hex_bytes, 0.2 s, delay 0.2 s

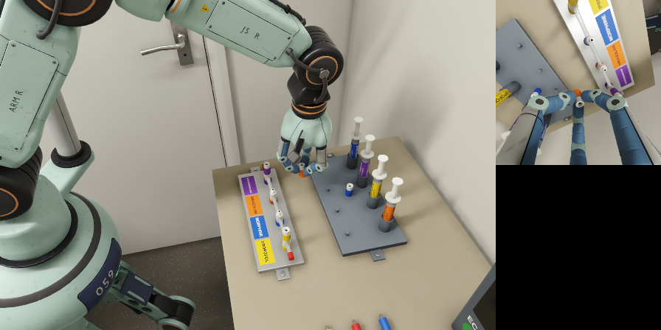R 64 549 542, -5 100 5, -64 -7 76, 10, tips 0 -13 146, 12 7 146, -10 6 147. Base. Camera 650, -6 70 71, 100 9 0

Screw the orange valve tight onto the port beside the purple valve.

8AB8F4840764824412FFF800800800800800800800800800800800800
